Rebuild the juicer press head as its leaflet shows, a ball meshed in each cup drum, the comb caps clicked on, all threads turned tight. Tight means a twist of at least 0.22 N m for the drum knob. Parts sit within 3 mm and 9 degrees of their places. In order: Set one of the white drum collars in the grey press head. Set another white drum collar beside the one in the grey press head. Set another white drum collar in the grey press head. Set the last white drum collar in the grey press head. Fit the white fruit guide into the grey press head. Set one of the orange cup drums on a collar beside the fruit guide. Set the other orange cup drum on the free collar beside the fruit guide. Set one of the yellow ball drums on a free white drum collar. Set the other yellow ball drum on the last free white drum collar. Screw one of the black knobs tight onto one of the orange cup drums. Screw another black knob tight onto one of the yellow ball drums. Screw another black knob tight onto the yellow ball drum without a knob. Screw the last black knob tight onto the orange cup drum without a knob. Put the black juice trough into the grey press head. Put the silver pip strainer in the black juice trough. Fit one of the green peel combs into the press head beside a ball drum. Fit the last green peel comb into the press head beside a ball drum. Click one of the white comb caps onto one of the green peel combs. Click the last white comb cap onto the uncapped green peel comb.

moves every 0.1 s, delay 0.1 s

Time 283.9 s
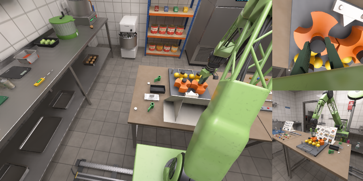C550 R634669415500600500406500466035e607507362

R499500501500541500500
R499500501500540500500
R499500501500526500500
R500500501500510500500
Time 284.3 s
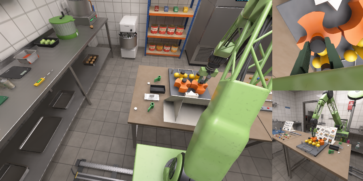C550 R634669415500600500403500523035e607507362

hold
hold
R499500501500500500512
hold
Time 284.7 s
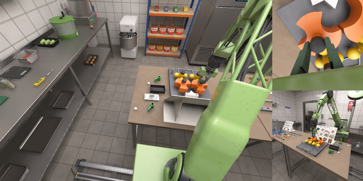C550 R634669415500600500404500527035e607507362

hold
hold
R501500500500492500500
R500500500500476500500
